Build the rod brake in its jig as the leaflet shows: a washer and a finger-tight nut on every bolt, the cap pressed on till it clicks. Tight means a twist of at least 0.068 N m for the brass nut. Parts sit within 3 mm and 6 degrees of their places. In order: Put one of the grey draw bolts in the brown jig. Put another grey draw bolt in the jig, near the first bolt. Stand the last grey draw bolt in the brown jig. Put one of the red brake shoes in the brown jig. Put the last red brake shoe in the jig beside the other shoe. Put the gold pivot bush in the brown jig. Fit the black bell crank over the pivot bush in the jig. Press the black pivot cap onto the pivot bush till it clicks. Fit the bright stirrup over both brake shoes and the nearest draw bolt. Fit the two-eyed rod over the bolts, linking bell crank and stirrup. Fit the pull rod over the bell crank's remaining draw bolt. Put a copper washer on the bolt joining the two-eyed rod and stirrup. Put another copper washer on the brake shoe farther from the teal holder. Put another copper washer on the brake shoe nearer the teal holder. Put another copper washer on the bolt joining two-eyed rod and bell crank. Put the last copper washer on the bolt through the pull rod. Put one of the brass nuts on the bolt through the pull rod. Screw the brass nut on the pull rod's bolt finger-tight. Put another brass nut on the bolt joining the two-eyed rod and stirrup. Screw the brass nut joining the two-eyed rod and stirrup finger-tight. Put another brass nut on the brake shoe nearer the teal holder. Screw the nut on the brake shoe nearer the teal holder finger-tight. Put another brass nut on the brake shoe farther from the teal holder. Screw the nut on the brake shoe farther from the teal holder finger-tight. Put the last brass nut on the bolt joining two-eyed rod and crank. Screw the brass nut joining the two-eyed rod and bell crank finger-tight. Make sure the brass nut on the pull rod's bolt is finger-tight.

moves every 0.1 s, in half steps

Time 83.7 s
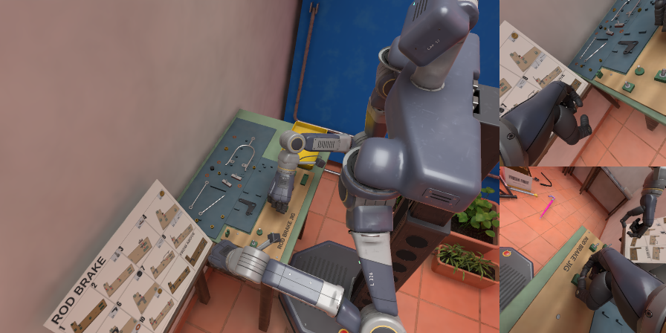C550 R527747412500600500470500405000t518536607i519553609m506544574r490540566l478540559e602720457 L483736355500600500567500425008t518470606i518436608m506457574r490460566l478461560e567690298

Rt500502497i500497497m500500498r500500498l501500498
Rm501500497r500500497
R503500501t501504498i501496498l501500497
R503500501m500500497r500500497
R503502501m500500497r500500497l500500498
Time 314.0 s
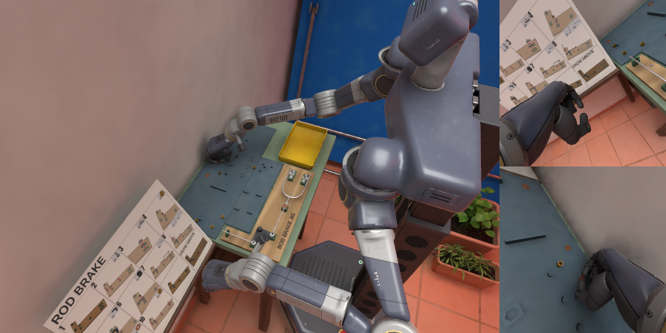C550 R467753468498600500401498488002t518533606i519558608m507543573r490540565l479540558e569700492 L478736342500600500592500460004t518466606i518440608m507456574r490460566l478461560e567675289

Rm500500497l501500497
Rt500504498m500500497r500500497
Rm500500497r500500497l501500498
hold
Rm500500497r500500497l500500498
hold
Rm500500497r500501497l500500498
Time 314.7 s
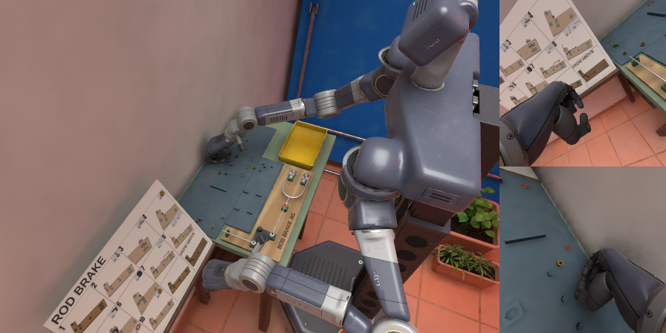C550 R467753468498600500401498488002t518533606i519558608m507543567r490540559l479540554e569700492 L478736342500600500592500460004t518466606i518440608m507456574r490460566l478461560e567675289

R504494500
R504484500m500500497r500501498l500501498
R506462499
R514444498500498500500e505490517
R545444487500488500500m500501499r499501499l500501499e527498523
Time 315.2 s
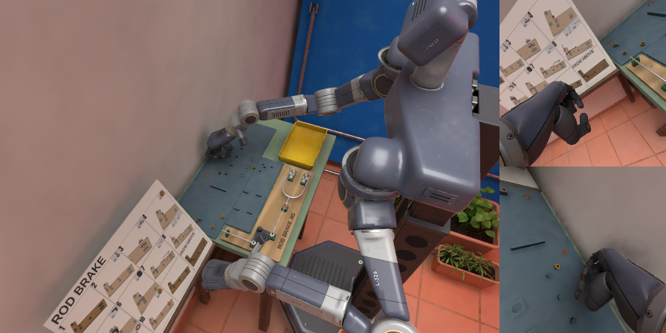C550 R469744467498600500401498487002t518533606i519558608m507543563r491541557l479541552e570699494 L478736342500600500592500460004t518466606i518440608m507456574r490460566l478461560e567675289

R577454478500474500500e553512523
R605474470500460500500e576524515
R624490464499452498500m500501500r500502499e589528505
R631500461499448498500e595526498
R631502461499448498500e593520493
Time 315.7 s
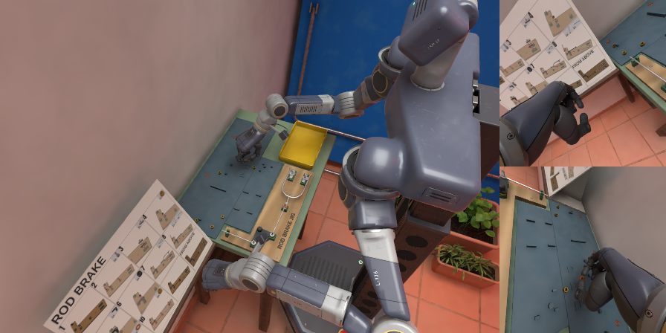C550 R496739459497600500412498453003t518533606i519558608m507545563r490543556l478541551e592705497 L478736342500600500592500460004t518466606i518440608m507456574r490460566l478461560e567675289

R631500461499448498500e589514490
R631500461499446498500e585504494
R631502461498446496500e580492503
R629502462498448496500e574480514
R614502466499456498500
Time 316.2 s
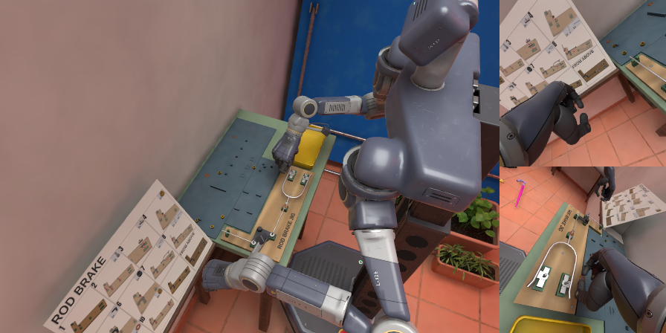C550 R534739447498600498447498415003t518533606i519558608m507545563r490543556l478541551e616705496 L478736342500600500592500460004t518466606i518440608m507456574r490460566l478461560e567675289

R593504473499464498500
R566510480499476498500
R539514490
R519510494499496498500
hold
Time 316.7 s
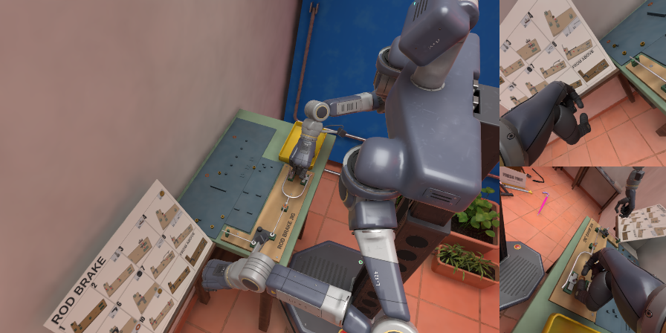C550 R547742444498600498460498408003t518533606i519558608m507545563r490543556l478541551e625700499 L478736342500600500592500460004t518466606i518440608m507456574r490460566l478461560e567675289

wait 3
R503500501
hold
hold
R504502500501500497500
R507504501
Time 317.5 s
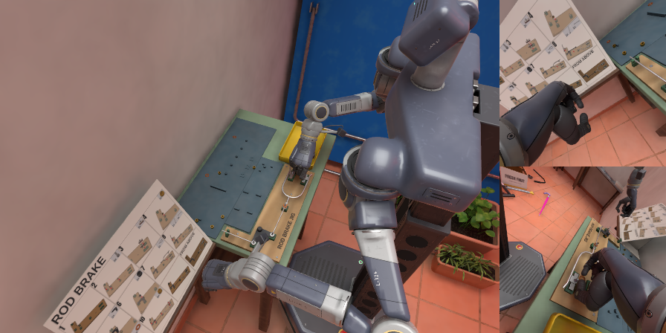C550 R547742444500600498460499408003t518533606i519558608m507545563r490543556l478541551e625700500 L478736342500600500592500460004t518466606i518440608m507456574r490460566l478461560e567675289

R509506501501500497500
R511506500
R506504499502502499500
R503504501
R502506499500500500500
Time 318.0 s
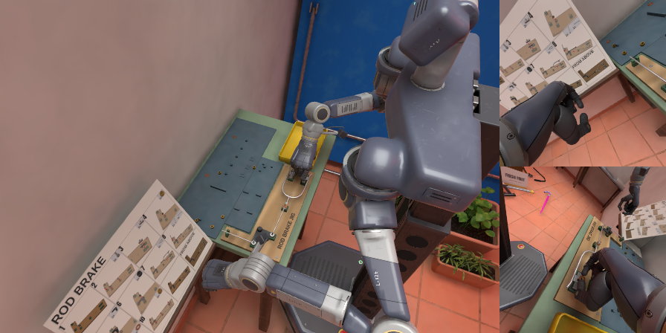C550 R548744444501600499459500409003t518533606i519558608m507545563r490543556l478541551e625699500 L478736342500600500592500460004t518466606i518440608m507456574r490460566l478461560e567675289

R503508501
R502508499
R503510501
R503512501
R503512501
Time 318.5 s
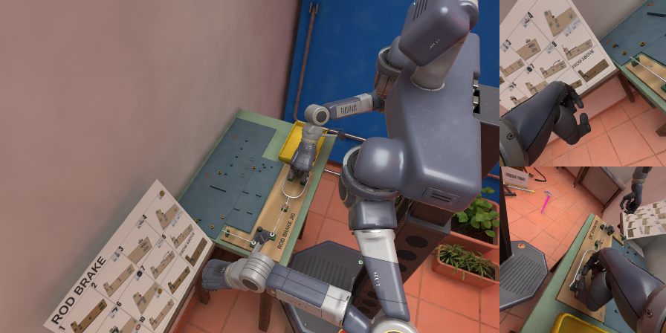C550 R548747444501600499460500408003t518533606i519558608m507545563r490543556l478541551e626699500 L478736342500600500592500460004t518466606i518440608m507456574r490460566l478461560e567675289

hold
hold
hold
Rt499502499i500497499
Rt500499500i500499500
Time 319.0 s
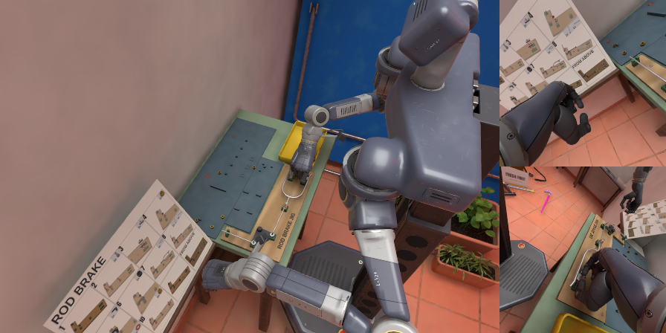C550 R548747444501600499460500408003t518533606i518558608m507545563r490543556l478541551e626699500 L478736342500600500592500460004t518466606i518440608m507456574r490460566l478461560e567675289

Rt500498500i500502500
Rt500497500i500503500
Rt500495500i499507500m500500501r500499501l500500501
R502500499i499507500m500499505r500498504l500500503
Rt500497500m500500506r500499503l500499503
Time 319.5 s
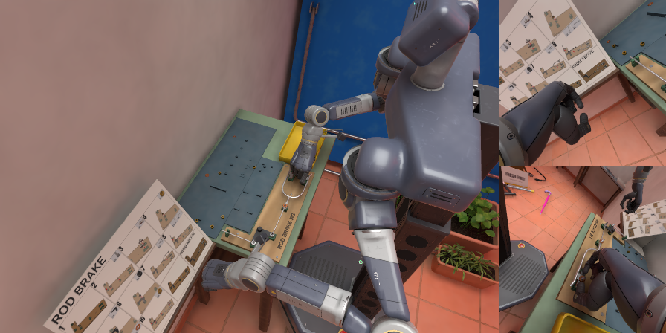C550 R548747444501600499460500408012t518528606i518565608m507544566r490542558l478541553e626699500 L478736342500600500592500460004t518466606i518440608m507456574r490460566l478461560e567675289

Rm500500506r500498506l501498505
Rm500500506r500499504l500499503
Rr500500504l500500503
Rm500499504r500500503l500500502
R503498501
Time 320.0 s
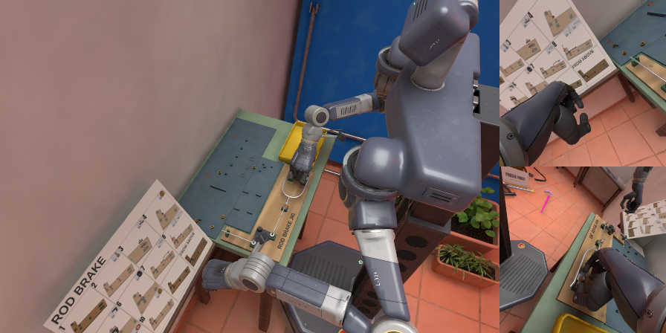C550 R548747444501600499460500408013t518527606i518566608m507544574r490541564l478540558e626699499 L478736342500600500592500460004t518466606i518440608m507456574r490460566l478461560e567675289

R503492501r500500502
R503480501r500500502l501500501
R502472499
R500468500e495504498
R502476499l500499501
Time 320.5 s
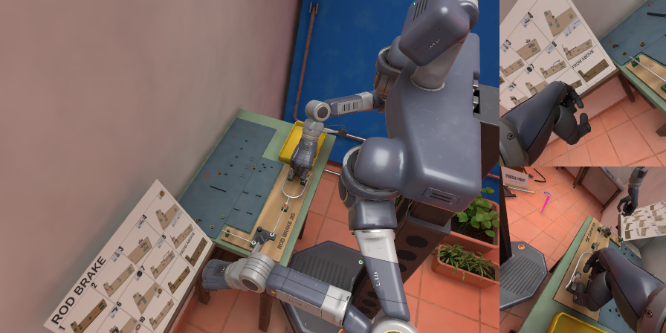C550 R548741444501600499460500409013t518527606i518566608m507544574r490541566l479540559e625699500 L478736342500600500592500460004t518466606i518440608m507456574r490460566l478461560e567675289

R502488499
hold
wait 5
R500500500
hold
R502500499
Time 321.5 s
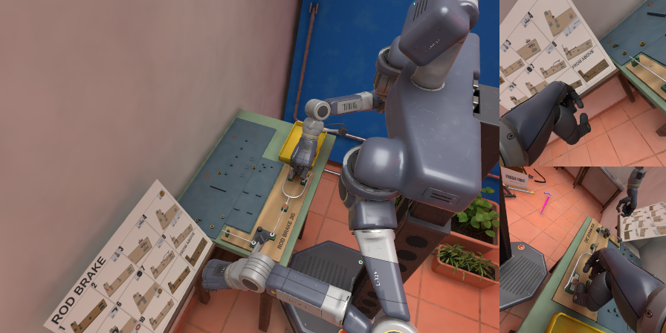C550 R548740444501600499460500408013t518527606i518566608m507544574r490541566l479539560e625700500 L478736342500600500592500460004t518466606i518440608m507456574r490460566l478461560e567675289

hold
R499500503
R485500515500508500500
R468500531500516500500
R441498556498528501500
R419498574499538503500
